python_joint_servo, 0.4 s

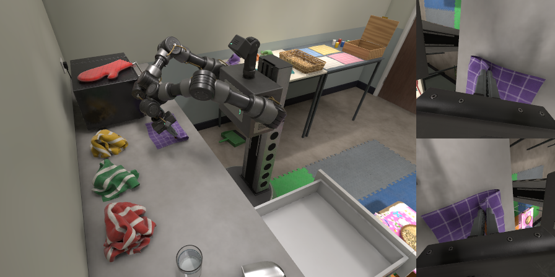R joints 126 3 -140 81 -67 71 -120, 494 -161 964, -50 0 -87, -87 0 50, 6. L joints 123 -11 -137 69 -62 77 72, 494 34 965, -49 0 -87, 87 0 -49, 2. Torso joints 607. Camera 766 1016 1739, -33 -70 -63, -90 43 0
right.servo_j([2.194, 0.058, -2.451, 1.407, -1.169, 1.231, -2.091])
right.gripper.move(0.006)
left.servo_j([2.151, -0.184, -2.386, 1.206, -1.084, 1.349, 1.254])
left.gripper.move(0.002)
torso.move(0.607)

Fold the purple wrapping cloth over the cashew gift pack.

right.servo_j([2.192, 0.053, -2.458, 1.396, -1.165, 1.233, -2.095])
right.gripper.move(0.005)
left.servo_j([2.149, -0.186, -2.390, 1.200, -1.081, 1.346, 1.253])
left.gripper.move(0.003)
